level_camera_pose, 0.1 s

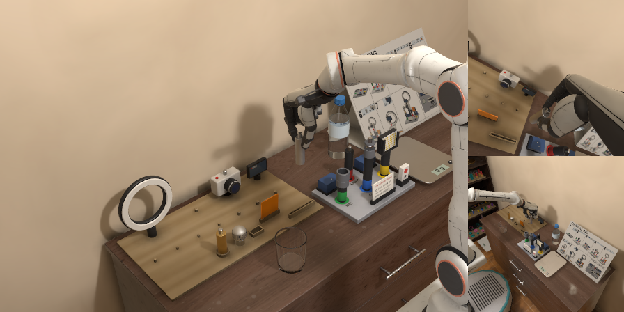R 125 859 1352, -1 100 0, -52 -1 86, 8, tips 22 47 176, 22 88 178, 9 64 89, -15 61 79, -31 59 72. Base. Camera 1862, -4 55 83, 100 7 0
R531715588499600500448499586008t500500500i500500500m500500500r500500500l500500500 B500500500

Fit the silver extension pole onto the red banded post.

R544710593500600500452500588000t502520493i503481494l501500500
